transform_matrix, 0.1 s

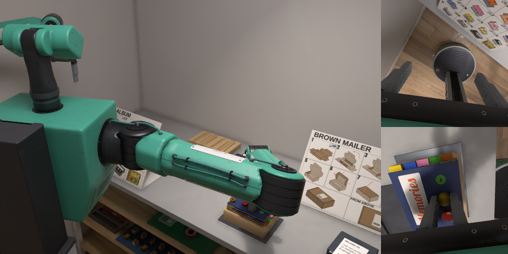R 295 -581 96, 0 -1 -100, -90 43 0, 21. L 454 212 470, 0 0 -100, 0 -100 0, 110. Base. Camera -703 -574 893, 87 20 -44, 22 -98 0
right matrix: -0.430 -0.903 0.002 0.295 -0.903 0.430 -0.005 -0.581 0.004 -0.004 -1.000 0.096; gripper: 0.021
left matrix: 1.000 0.000 -0.002 0.454 0.000 -1.000 0.000 0.212 -0.002 0.000 -1.000 0.470; gripper: 0.110
base: 0.000 0.000 0.000

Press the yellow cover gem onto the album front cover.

right matrix: -0.430 -0.903 0.002 0.295 -0.903 0.430 -0.014 -0.581 0.011 -0.008 -1.000 0.095; gripper: 0.031
left matrix: 1.000 0.001 -0.003 0.454 0.001 -1.000 0.000 0.212 -0.003 0.000 -1.000 0.470
